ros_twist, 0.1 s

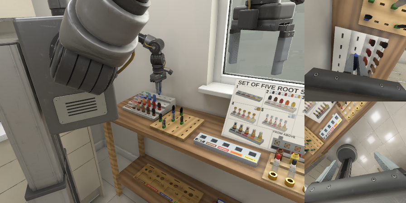R 430 -324 472, 0 0 -100, 0 -100 0, 110. L 516 422 137, 0 0 -100, -89 -45 0, 11. Base. Camera 54 -639 584, 33 85 -41, 92 -38 -6

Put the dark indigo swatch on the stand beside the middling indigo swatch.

right_twist: {linear: {x: 0.000, y: 0.000, z: 0.000}, angular: {x: 0.00, y: 0.00, z: 0.00}}
right_gripper: {position: 0.110}
left_twist: {linear: {x: 0.003, y: -0.007, z: -0.153}, angular: {x: 0.00, y: 0.00, z: 0.00}}
left_gripper: {position: 0.000}
cmd_vel: {linear: {x: 0.000, y: 0.000}, angular: {z: 0.00}}
